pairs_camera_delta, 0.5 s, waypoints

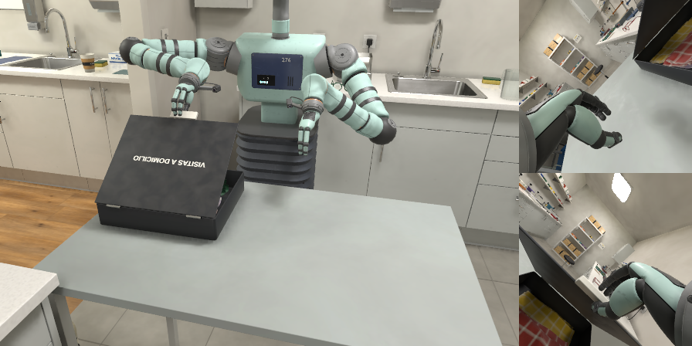R -228 -171 1144, -13 98 -18, -16 -20 -97, 21, tips 13 23 104, 18 56 106, 4 56 105. L 129 -67 1157, -5 96 27, 21 -26 94, 33, tips 13 -17 105, 18 -62 105, 4 -62 105. Base. Camera 598, 1 -90 -43

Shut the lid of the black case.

R: position x=+6 y=+34 z=+48 rotation rx=-4.0 ry=-0.4 rz=+0.7 grip=-1 thumb thumb_x=+0 thumb_y=+0 thumb_z=+1 index index_x=+0 index_y=+0 index_z=+0 middle middle_x=+0 middle_y=+0 middle_z=+0 | L: position x=+0 y=+0 z=+0 grip=+1 thumb thumb_x=+0 thumb_y=+1 thumb_z=+0 index index_x=+0 index_y=+0 index_z=+0 middle middle_x=+0 middle_y=+0 middle_z=+0 | base forward=+0 left=+0 turn_left=+0.0
